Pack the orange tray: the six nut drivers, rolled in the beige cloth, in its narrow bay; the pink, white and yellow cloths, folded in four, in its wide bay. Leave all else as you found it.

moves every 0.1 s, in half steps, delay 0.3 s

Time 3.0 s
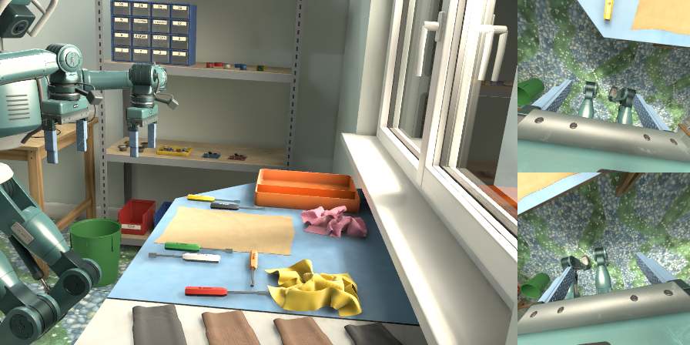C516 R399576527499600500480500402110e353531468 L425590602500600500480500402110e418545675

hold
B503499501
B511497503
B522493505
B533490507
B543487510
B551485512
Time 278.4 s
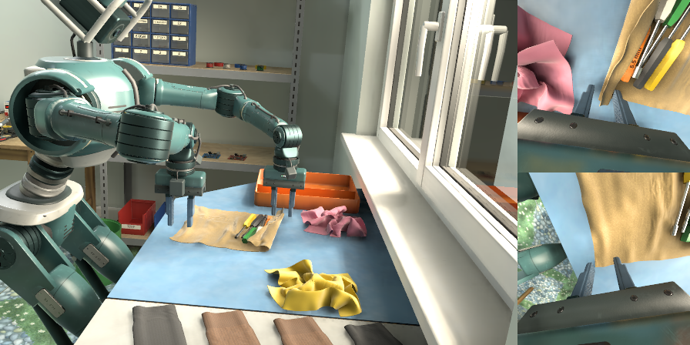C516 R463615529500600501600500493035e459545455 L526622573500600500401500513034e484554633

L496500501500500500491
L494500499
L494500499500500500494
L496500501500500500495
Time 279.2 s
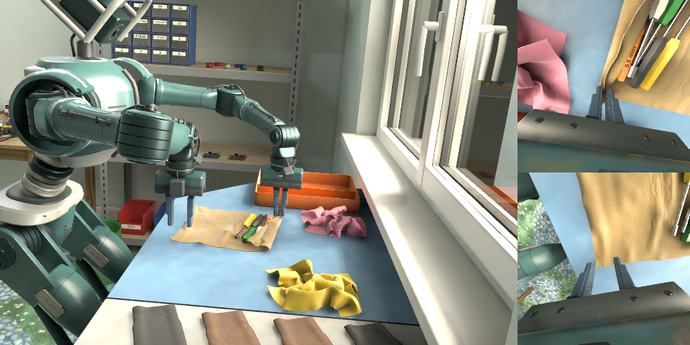C516 R463615529500600501600500493035e459545455 L524622573500600500401500513007e484554635

hold
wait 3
L498484501499500496500
L497468500500500490500
L497464500500500490500e498472514
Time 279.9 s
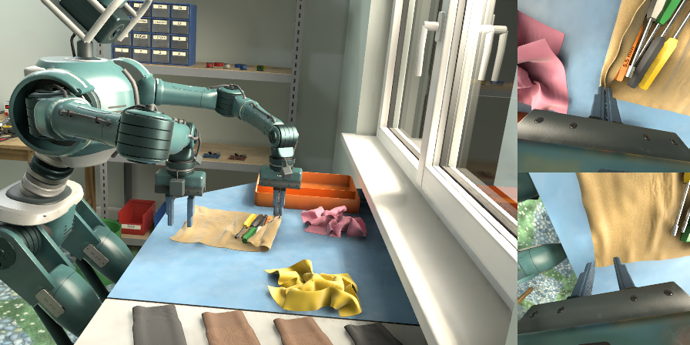C516 R463615529500600501600500493035e459545455 L523622573500600500401500513002e484554635

L496470501500500490500
L494474502500500487500
L493480500499500486500
L487490500498500484500
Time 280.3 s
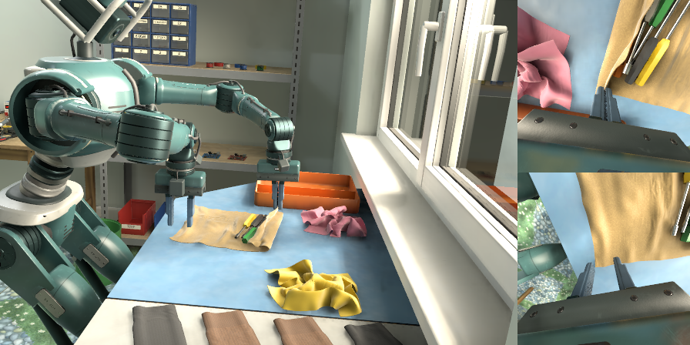C516 R463615529500600501600500493035e459545455 L523616573506600500401506513002e484550637

L481496502498500481500
L475498504499500478500
L472500503499500478500
L471500505499500478500
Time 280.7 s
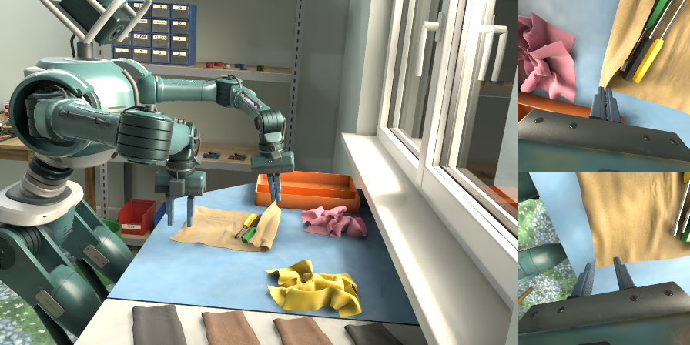C516 R463615529500600501600500493035e459545455 L521612573516599499402516513002e482547642

L472500503499500478500
L475504504500500480500
L478510504499500483500
L481514505499500483500
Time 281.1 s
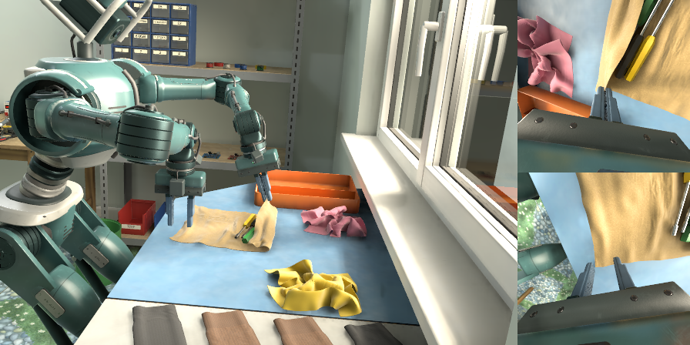C516 R463615529500600501600500493035e459545455 L515612574532595497406532513002e481546647

L481516505500498480500
L482518503500498480500
L482522503499500483500
L482524503499500483500
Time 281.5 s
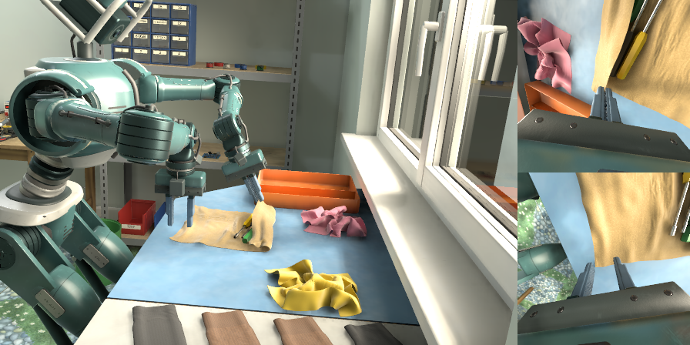C516 R463615529500600501600500492035e459545455 L510614575546589496412546512002e480548649

L484522502498500484500
L490514500500500490500
hold
L500500500500500500500
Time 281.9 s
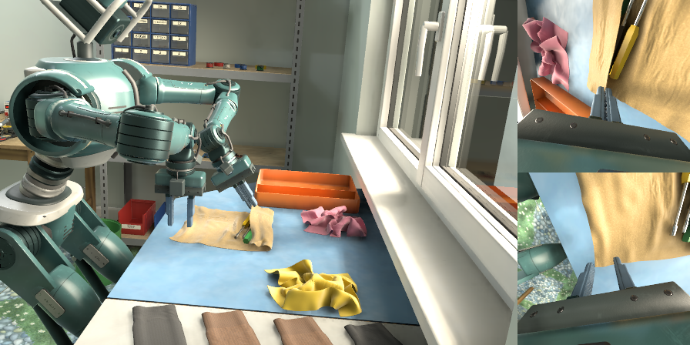C516 R463615529500600501600500492035e459545455 L506618576558582496419558511002e480552649

hold
hold
hold
L500500500500500500510
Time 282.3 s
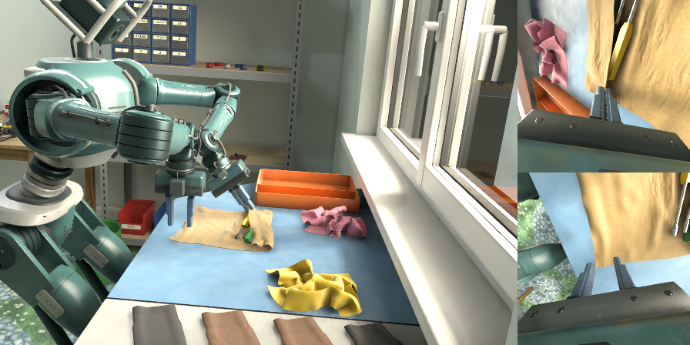C516 R463615529500600501600500492035e459545455 L504620576561579496422561511002e480554649

L500500500500500500508
hold
hold
hold
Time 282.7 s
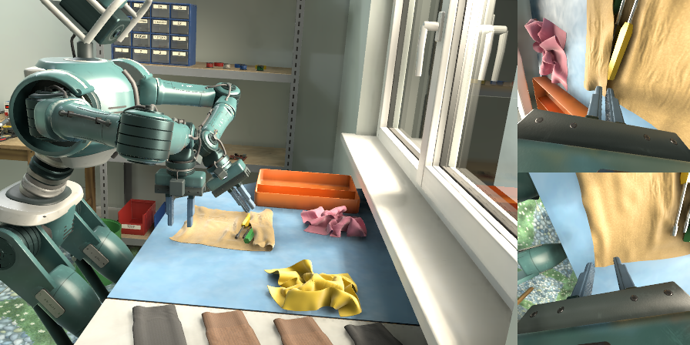C516 R463615529500600501600500493035e459545455 L504620576561579496422561511011e480554649

hold
L496504501e502494499
L491506502501500504500
L487504500500500507500
L486502501499500508500
L483502501500500510500
L483502501500500510500
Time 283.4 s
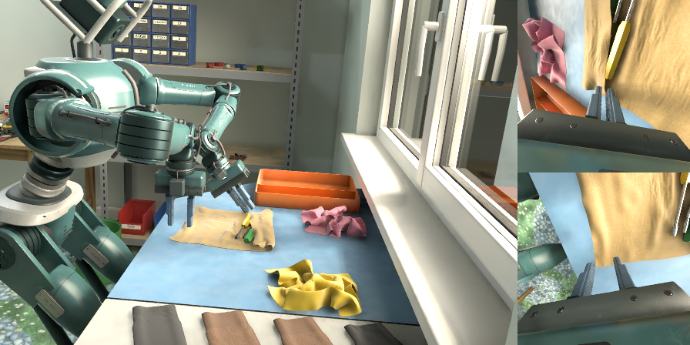C516 R463615529500600501600500493035e459545455 L503621576560580496421560511009e480553648

L481502502501500512500
L480500503502500513504
L476494501502500516500
L473486501500500520510
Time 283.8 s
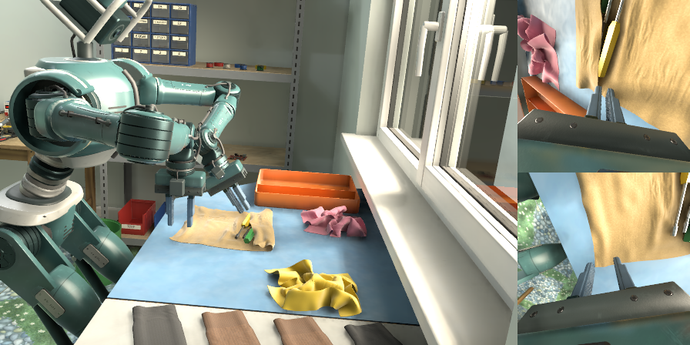C516 R463615529500600501600500493035e459545455 L500621576555584496417555511009e480553649

L470480503500500523500
L467478503502502526505
L464480502502502526500
L464482502501500524503
